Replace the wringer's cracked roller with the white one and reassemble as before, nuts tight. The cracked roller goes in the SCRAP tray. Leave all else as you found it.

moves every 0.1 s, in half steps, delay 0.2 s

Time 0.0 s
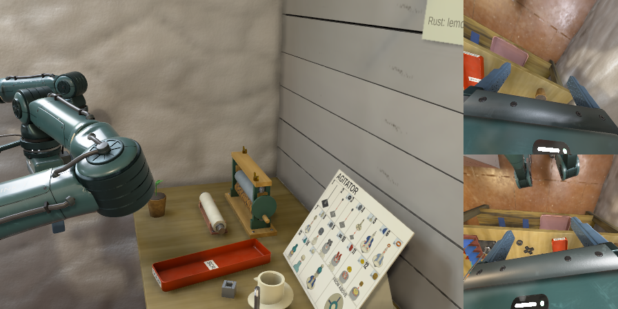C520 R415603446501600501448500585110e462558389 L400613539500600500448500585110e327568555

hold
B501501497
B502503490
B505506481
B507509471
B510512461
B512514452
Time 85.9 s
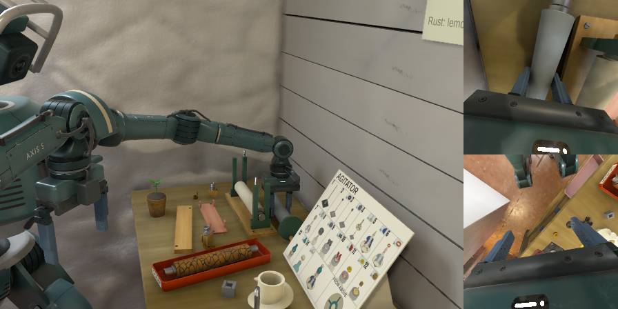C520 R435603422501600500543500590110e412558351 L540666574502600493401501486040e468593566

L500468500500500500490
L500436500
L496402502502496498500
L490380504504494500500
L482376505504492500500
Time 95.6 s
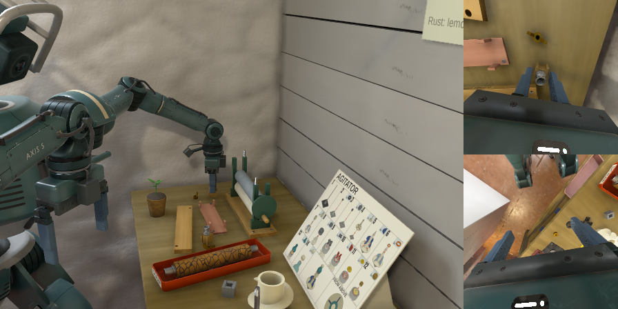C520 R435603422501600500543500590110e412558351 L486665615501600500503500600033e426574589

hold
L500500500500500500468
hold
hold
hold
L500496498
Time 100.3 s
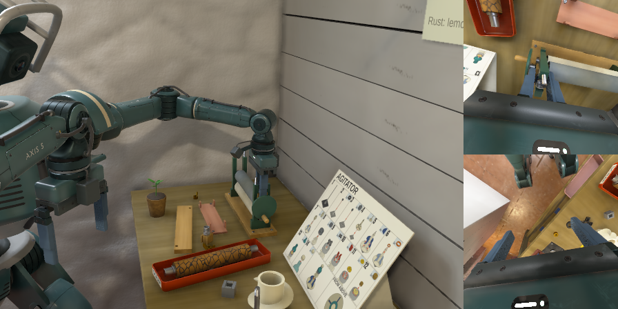C520 R435603422501600500543500590110e412558351 L523640552501600500475500597026e453579579

L500496500
L500476500
L500452500
L502424500
L500406500
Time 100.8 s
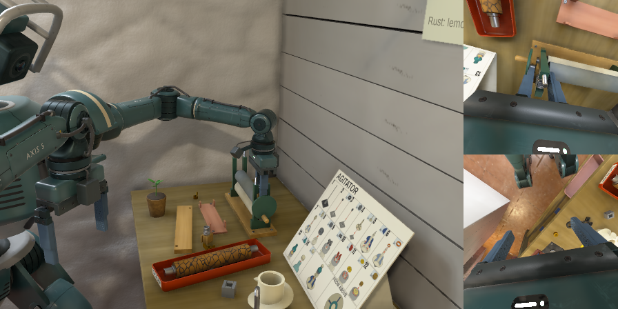C520 R435603422501600500543500590110e412558351 L523637552500600500475500597026e453578579

L488416496500492500500
L472440489500482500500
L451482482500474502500
L437518476500468502500
L431544475500464500500e449486526
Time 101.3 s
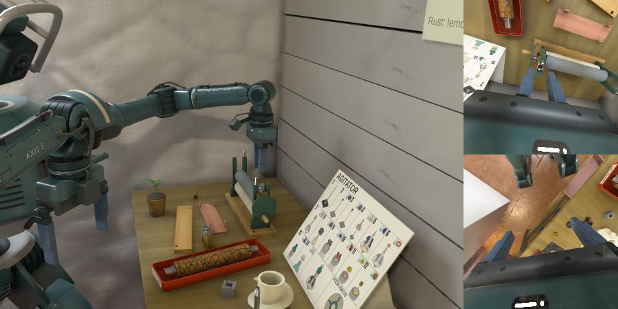C520 R435603422501600500543500590110e412558351 L519618551501600500467500594026e450576581

L433554473498462500500e451492522
L435562473498462500500e457490516
L439564476498462500500
L439566478500460500500
L441566476500460500500
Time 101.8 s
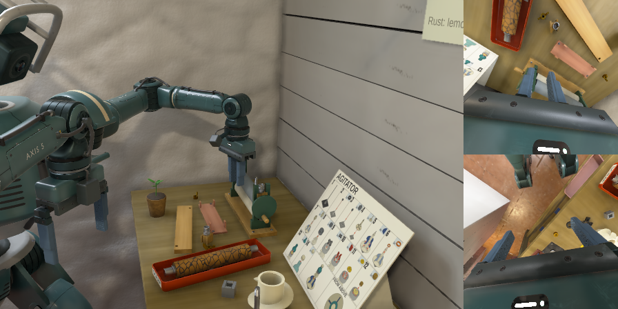C520 R435603422501600500543500590110e412558351 L501631544500600500438501578026e438572586

L441568476498464502500
L445564478498466502500
L459554484500476500500
L476540491500488500500
L488522496
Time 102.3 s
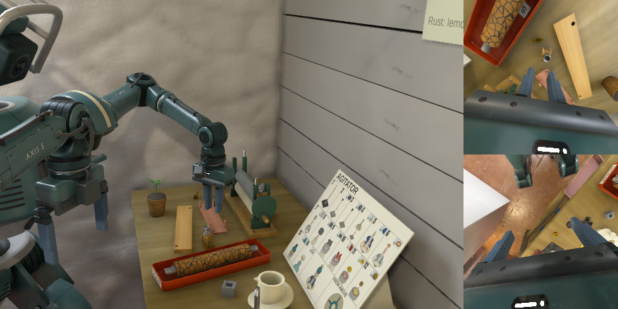C520 R435603422501600500543500590110e412558351 L486648538500600499416500554026e434570587

L496508498
hold
hold
L500516500500500500507
L502532500
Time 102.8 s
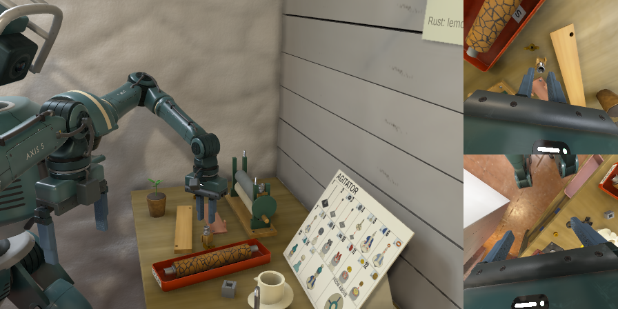C520 R435603422501600500543500590110e412558351 L483652537500600499414500551026e434570587

L502546500500502500500
L500552500
L498546500
L500532500
L502516500
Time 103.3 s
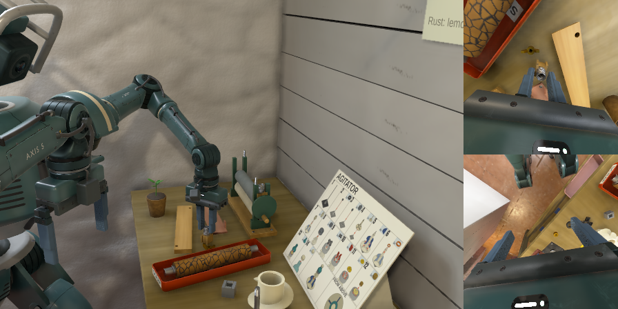C520 R435603422501600500543500590110e412558351 L483663537500600499414500552027e439572585

L500506500
hold
hold
hold
hold
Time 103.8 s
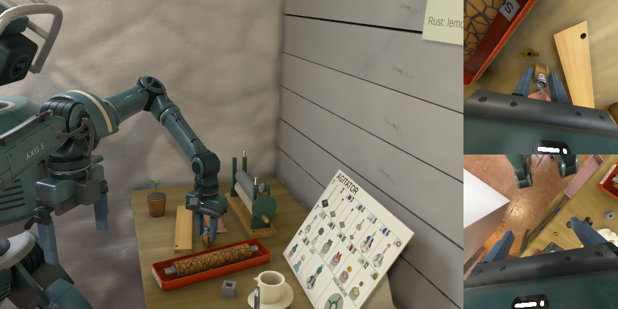C520 R435603422501600500543500590110e412558351 L483666537500600499414500552033e440573585

L500500500500500500467
hold
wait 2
L500488502500498500500
L502466506500496500500
L509448526
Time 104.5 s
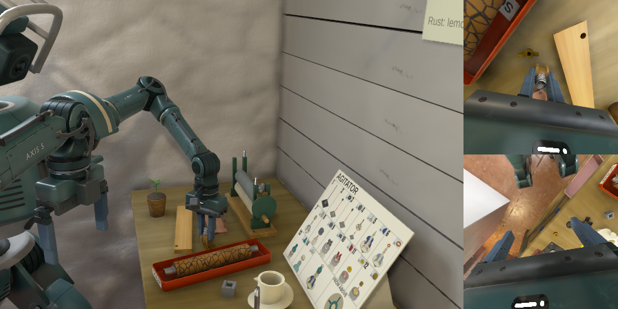C520 R435603422501600500543500590110e412558351 L483666537500600499414500552022e440572585

L520440555500506500500e454484512
L527438579500516500500
L529438587500528500500
L530440591502534500500
L532442591502538500500
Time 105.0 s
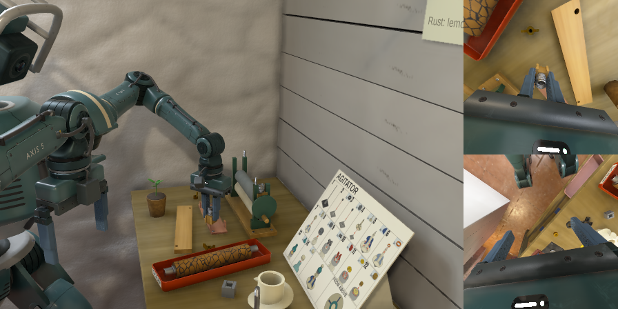C520 R435603422501600500543500590110e412558351 L488651550500600499418501557022e429567588

L532444591500538500500
L532442591500538500500
L532442593500538500500e496510502
L532444593502538500500e510510500
L532446591502538500500e518506497
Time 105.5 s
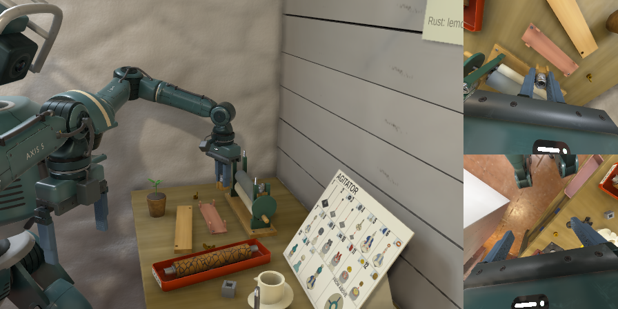C520 R435603422501600500543500590110e412558351 L497636574500600499442501581022e425567588

L532446591502538500500e528510497
L532448591502534500500
L532452591502526500500
L527466577502516500500
L518484555
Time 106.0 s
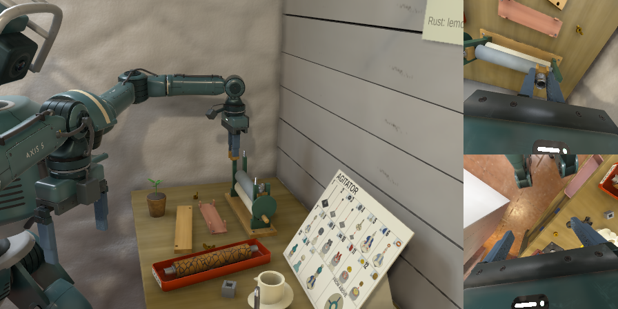C520 R435603422501600500543500590110e412558351 L505621599500600500470500596022e433569587

L511496534
hold
L502500504
hold
hold
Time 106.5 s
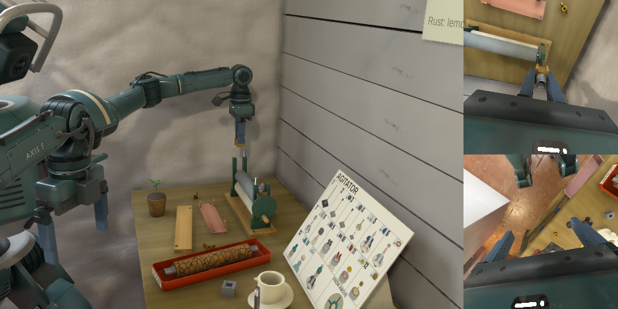C520 R435603422501600500543500590110e412558351 L509618609500600500475500597022e438571586

L500516500
L500532500
L500546500
L500550500498502500500
L500552500
